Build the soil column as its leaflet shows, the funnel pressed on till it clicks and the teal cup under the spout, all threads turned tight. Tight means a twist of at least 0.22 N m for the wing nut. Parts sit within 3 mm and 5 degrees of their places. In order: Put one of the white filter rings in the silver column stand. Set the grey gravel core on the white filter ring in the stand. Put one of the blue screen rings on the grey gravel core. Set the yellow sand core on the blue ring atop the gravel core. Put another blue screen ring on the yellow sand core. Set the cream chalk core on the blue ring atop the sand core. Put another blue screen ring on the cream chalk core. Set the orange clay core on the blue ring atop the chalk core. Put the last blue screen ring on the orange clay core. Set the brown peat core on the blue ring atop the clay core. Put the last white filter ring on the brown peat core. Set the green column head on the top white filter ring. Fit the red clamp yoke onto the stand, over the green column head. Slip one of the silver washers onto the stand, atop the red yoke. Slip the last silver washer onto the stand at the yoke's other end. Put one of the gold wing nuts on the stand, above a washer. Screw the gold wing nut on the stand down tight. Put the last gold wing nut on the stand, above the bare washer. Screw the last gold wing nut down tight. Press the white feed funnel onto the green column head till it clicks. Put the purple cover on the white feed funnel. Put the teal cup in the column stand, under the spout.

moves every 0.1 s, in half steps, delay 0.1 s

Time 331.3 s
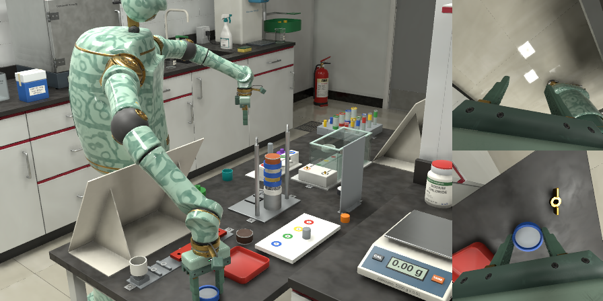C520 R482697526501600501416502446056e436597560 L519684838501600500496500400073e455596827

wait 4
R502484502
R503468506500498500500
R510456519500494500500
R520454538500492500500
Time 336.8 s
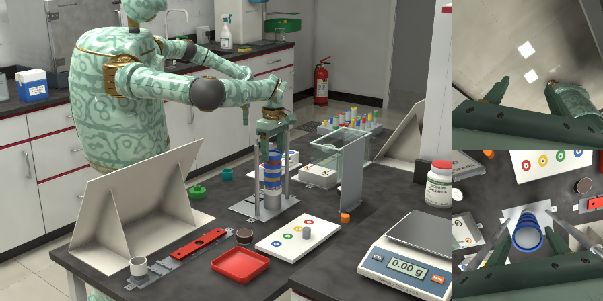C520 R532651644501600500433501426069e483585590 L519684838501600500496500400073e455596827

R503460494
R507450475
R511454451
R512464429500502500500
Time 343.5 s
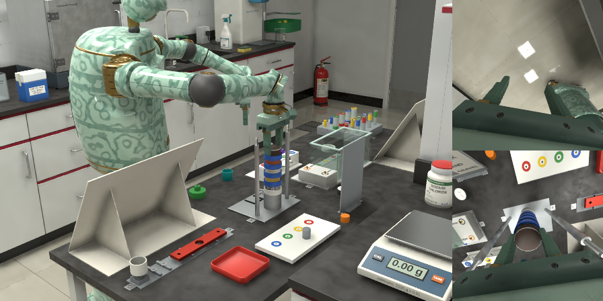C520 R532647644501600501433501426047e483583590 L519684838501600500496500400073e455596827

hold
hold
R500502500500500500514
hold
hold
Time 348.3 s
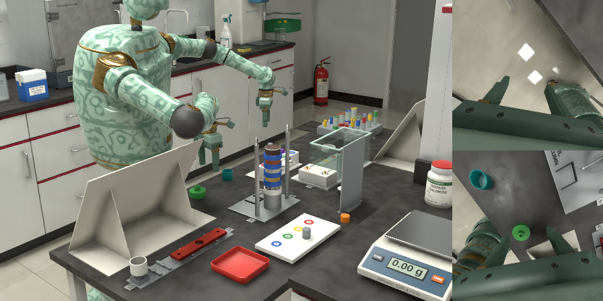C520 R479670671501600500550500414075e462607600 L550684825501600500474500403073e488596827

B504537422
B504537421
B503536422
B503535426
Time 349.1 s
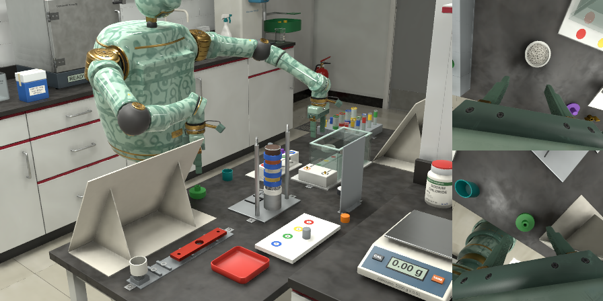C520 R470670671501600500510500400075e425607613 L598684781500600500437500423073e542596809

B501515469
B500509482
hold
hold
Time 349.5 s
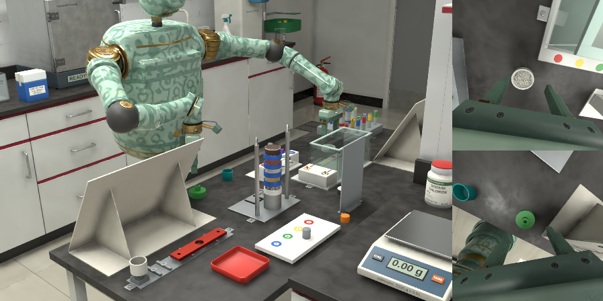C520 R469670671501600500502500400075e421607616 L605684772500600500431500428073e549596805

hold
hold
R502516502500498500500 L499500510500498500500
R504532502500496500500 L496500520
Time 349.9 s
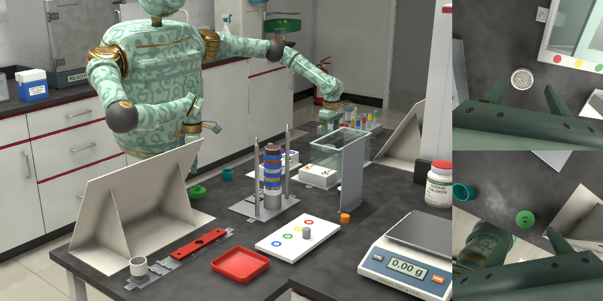C520 R468670671501600500502500400075e421608616 L605684772501600500431500428073e549596806

R504536502 L494500521500498500500
R502530502 L496500518498498500500
R500518500
L498498504
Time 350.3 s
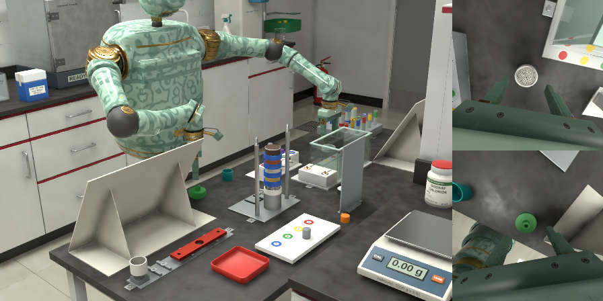C520 R469677671501600500504500400075e420612618 L604684776501600499432500427073e548595808

hold
hold
hold
L500500500
L500510500
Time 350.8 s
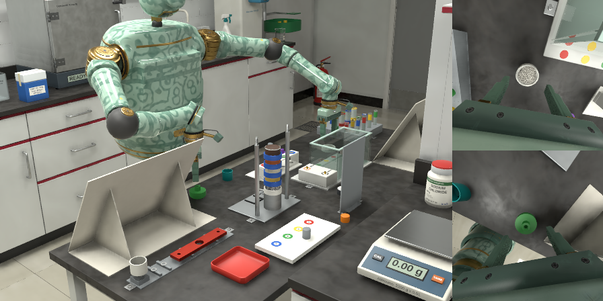C520 R469678671501600500504500400075e420613618 L604684776501600499432500427073e548595808

L502526500
L502540500
L502548500
L500546500
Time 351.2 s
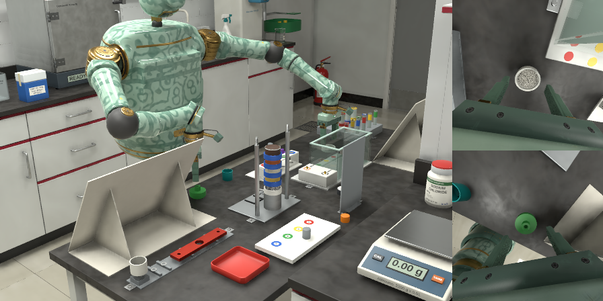C520 R469678671501600500504500400075e420612618 L604692776501600499432500427073e548599805

L500536500
L500520500
L500508500
hold
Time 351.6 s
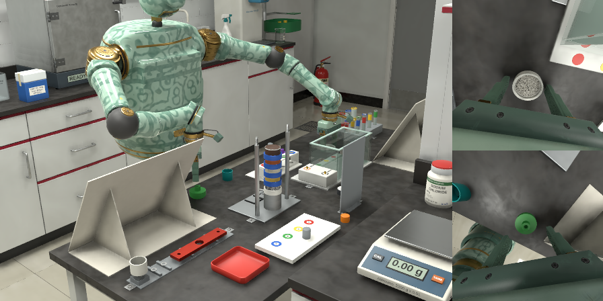C520 R469678671501600500504500400075e420612618 L604697776501600499432500427073e549602802

hold
L498498502502500500470
hold
hold
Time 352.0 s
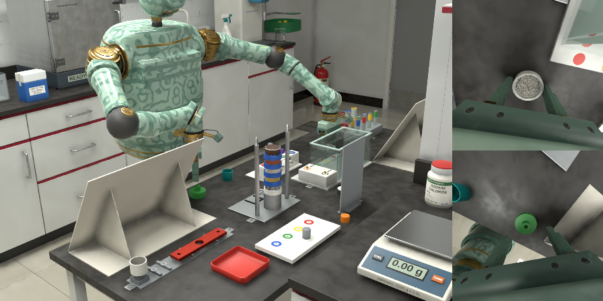C520 R469678671501600500504500400075e420612618 L604697776501600500432500427056e549602802

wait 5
L500498498
hold
hold
L500498500
hold
L500496500
L500482500
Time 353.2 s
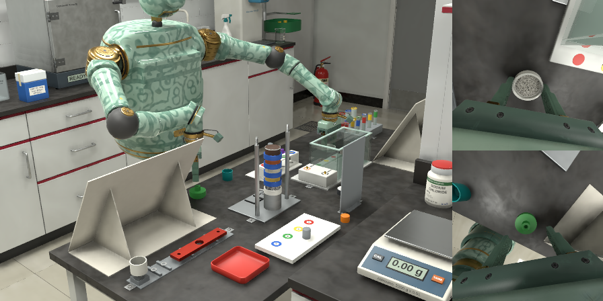C520 R469678671501600500504500400075e420612618 L604697776501600500432500427056e549602802

L496468498
L484460484
L470458464
L456452445
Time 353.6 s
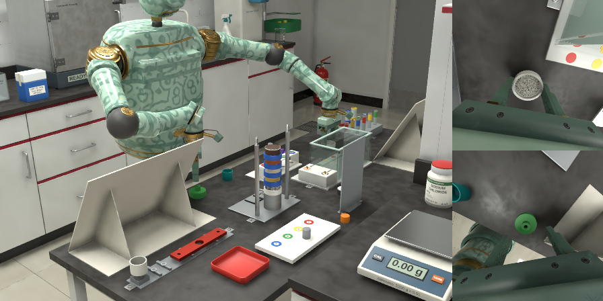C520 R469678671501600500504500400075e420612618 L602690773501600500432501426056e548597806

L443448431
L436446423
L434446422
L434446420e507482491
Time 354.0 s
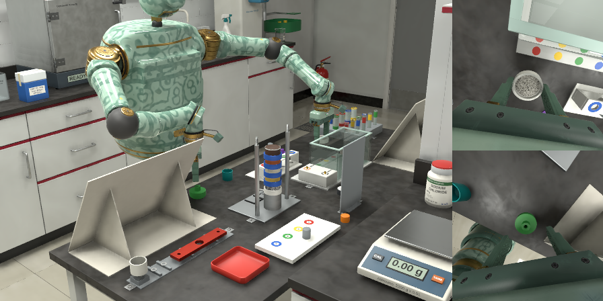C520 R469678671501600500504500400075e420612618 L592681760501600500432501426056e548594809

L436446421
L436448421
L434448420
L435448418
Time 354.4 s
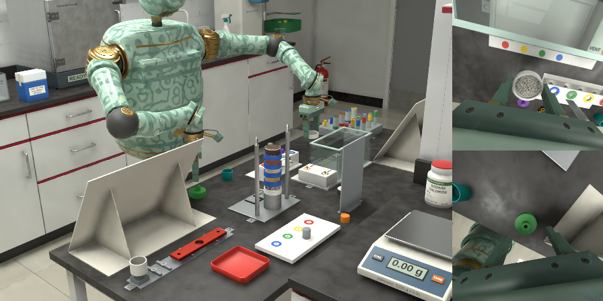C520 R469678671501600500504500400075e420612618 L577668742501600500432501426056e550590804

L435448418
L435450418
L437450419e521482436
L437452419e520478430
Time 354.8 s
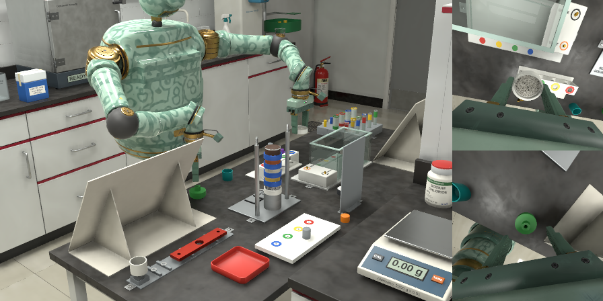C520 R469678671501600500504500400075e420612618 L565659726501600500432501426056e553589796

L439452417
L439452417
L439454415
L439456413
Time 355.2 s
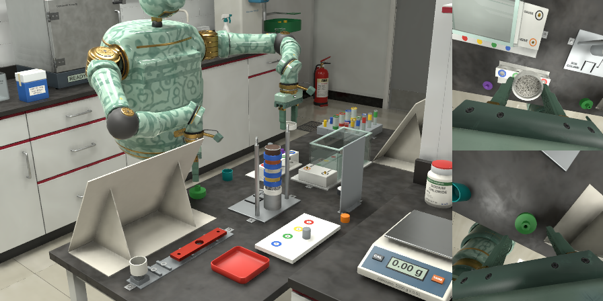C520 R469678671501600500504500400075e420613618 L550647706501600500432500426056e557583775

L441458411
L446460410
L448464406
L452468402
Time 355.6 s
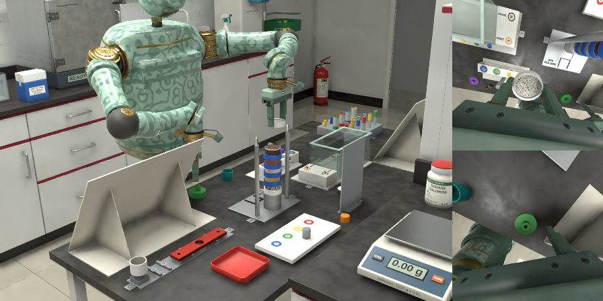C520 R469678671501600500504500400075e420613618 L538638687500600500432500426056e554577754

L459474399
L469482394
L480492389
L494502389
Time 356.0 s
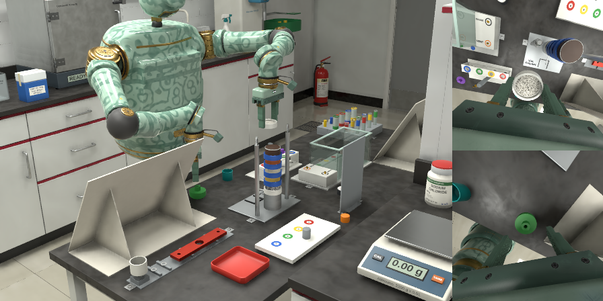C520 R469678671501600500504500400075e420613618 L530634664500600501432500426056e544575732

L505510396
L513514419
L516514445
L513508475
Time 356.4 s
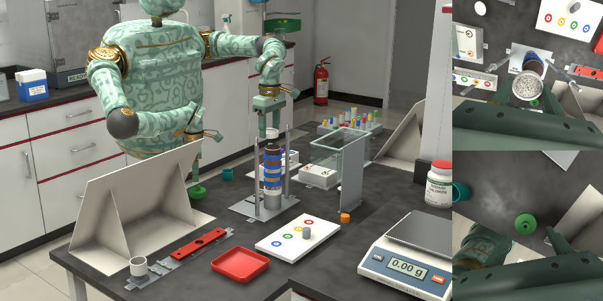C520 R469678671501600500504500400075e420613618 L531636645500600501432500426056e532579716

hold
hold
hold
hold
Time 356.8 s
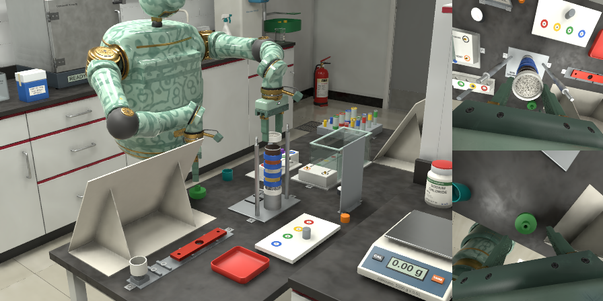C520 R469678671501600500504500400075e420613618 L532636643500600500432500426056e531580715

L500500500
L500508500
L500522500500498498500
L500530500
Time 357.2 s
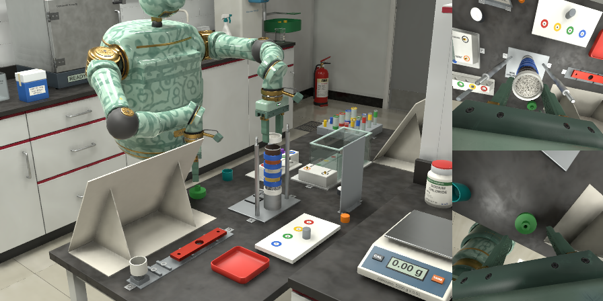C520 R469678671501600500504500400075e420613618 L532638643500600500432500426056e531580715

L500526500
L500520500
L500516500
L500512500
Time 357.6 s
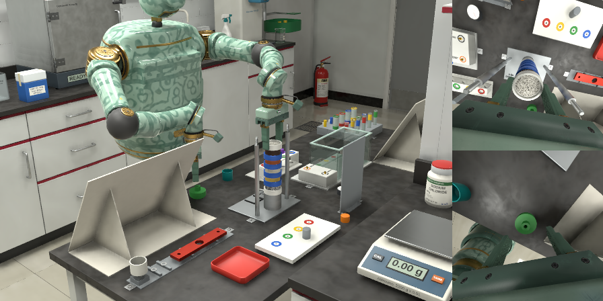C520 R469678671501600500504500400075e420613618 L532644642501600500433501426056e531584715

hold
hold
L498502502500500500514
hold
hold
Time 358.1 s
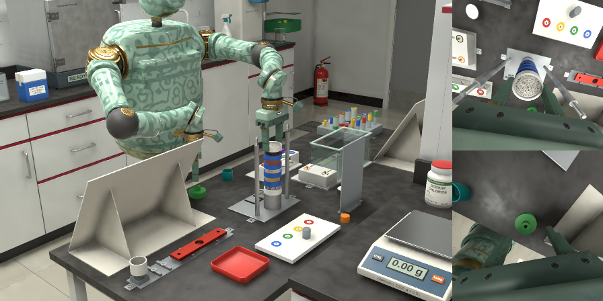C520 R469678671501600500504500400075e420613618 L532645642501600500433500426070e531584715

hold
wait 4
L500498502
hold
hold
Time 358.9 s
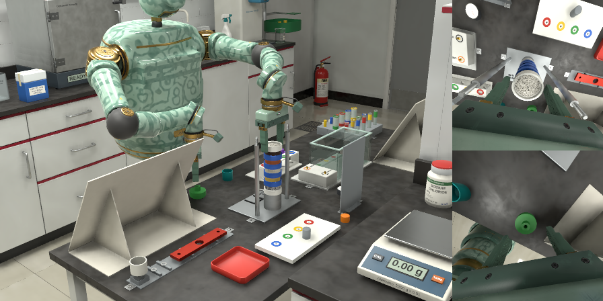C520 R469678671501600500504500400075e420613618 L532645643501600500433500426070e531584715

hold
R504522504500498500500 L498478502
R505548507500496500500 L497456506500500500485
R503562506 L492444521500496500500
R502562504 L485444541500492502500
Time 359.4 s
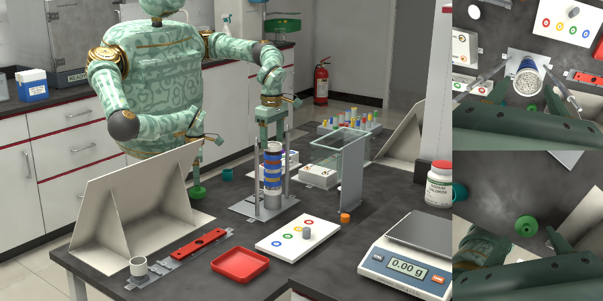C520 R470684672501600500505500400075e420618620 L531639643501600500433500426055e533580717

R500552502 L489456563
R498536502500500500468 L497474582
R498518502 L512498594502498500500
L523518599
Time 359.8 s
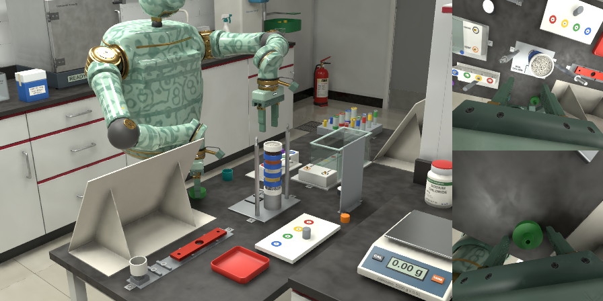C520 R470694672501600500505500400066e419622622 L530631655501600499436500423055e541575727

L534534594
L539540583
L533536562
L522526541
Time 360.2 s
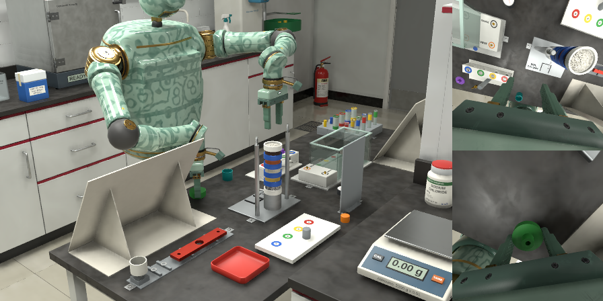C520 R470694672501600500505500400056e419623623 L537637674501600499436500423055e551577745

L510514519
L503504506
hold
hold
